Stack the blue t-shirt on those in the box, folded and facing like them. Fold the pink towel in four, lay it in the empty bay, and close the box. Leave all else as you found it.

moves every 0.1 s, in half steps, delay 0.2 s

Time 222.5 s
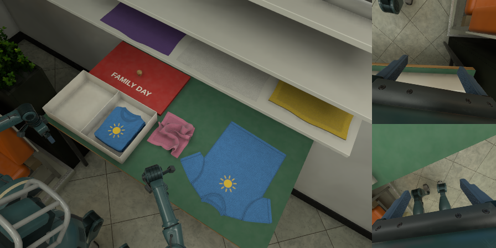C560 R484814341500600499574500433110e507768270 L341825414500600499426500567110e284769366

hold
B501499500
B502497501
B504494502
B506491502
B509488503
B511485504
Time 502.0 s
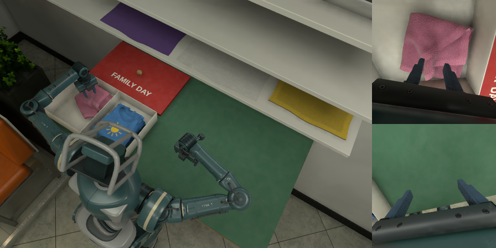C560 R519815381503600508580503440100e568771321 L383834485499600499580501559042e339785426

L495508524500534500500
L497510523500536500500
L497514520500534500500
L498514516500528500500
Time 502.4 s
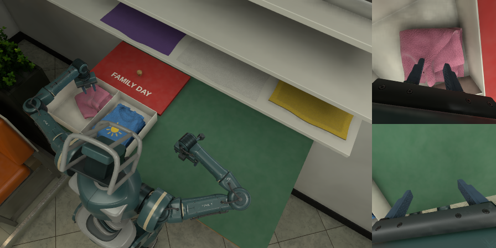C560 R519815381503600508580503440100e568771321 L382835491500600499593501536042e342785429

L497512511500522500500
L498508507501516501500
L500506503501508501500
L501502501500504500500
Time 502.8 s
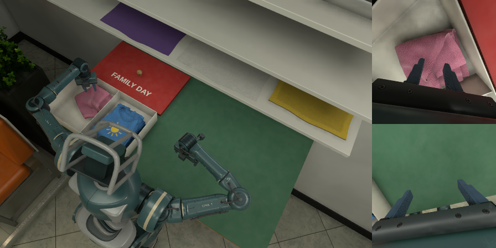C560 R519815381503600508580503440100e568771321 L381838494500600499599500516042e344786430

hold
hold
hold
L500504503500500500497
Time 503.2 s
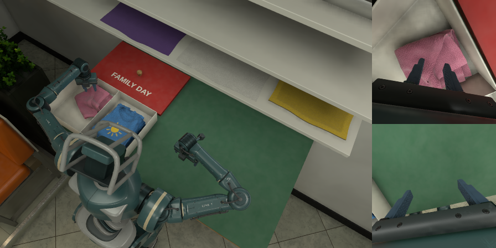C560 R519815381503600508580503440100e568771321 L381839495499600499599501511042e344786431

L500510506500502500495
L498516510500504500500
L497520511500504500500
L498524510500504500500
L500524506500506500500
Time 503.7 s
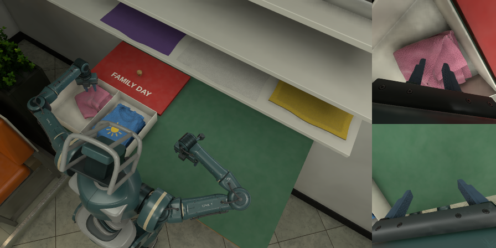C560 R519815381503600508580503440100e568771321 L381840496499600499600501510037e345786431

L500524503
L500524500
L500522500
L500518500
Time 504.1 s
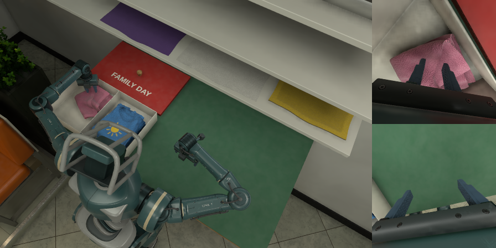C560 R519815381503600508580503440100e568771321 L381846498499600499600501506037e346787432

L500514500
L500510500
hold
hold
